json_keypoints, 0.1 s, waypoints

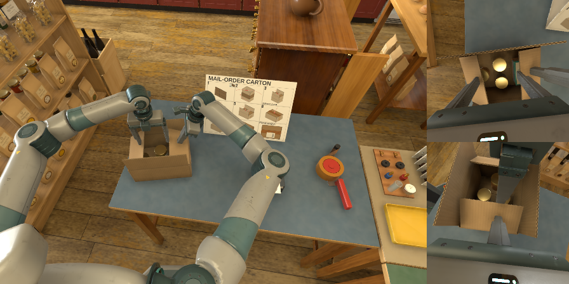R 677 -130 142, -5 44 -90, 99 11 0, 0. L 664 -17 165, 0 1 -100, 11 -99 -1, 109. Base. Camera 59 -291 1029, 57 1 -82, 0 -100 -2
{"right": {"points": [682.7, -183.1, 249.7, 667.3, -131.0, 142.2, 687.2, -128.8, 142.3]}, "left": {"points": [664.3, -18.2, 285.0, 671.5, -81.0, 164.3, 657.0, 47.3, 165.7]}, "base": [0.0, 0.0, 0.000]}

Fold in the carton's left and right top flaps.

{"right": {"points": [682.8, -180.3, 235.1, 667.3, -127.0, 128.2, 687.2, -124.8, 128.3]}, "left": {"points": [668.8, -37.1, 255.0, 675.8, -100.6, 134.9, 662.6, 26.9, 135.1]}, "base": [-0.5, 0.6, 0.000]}
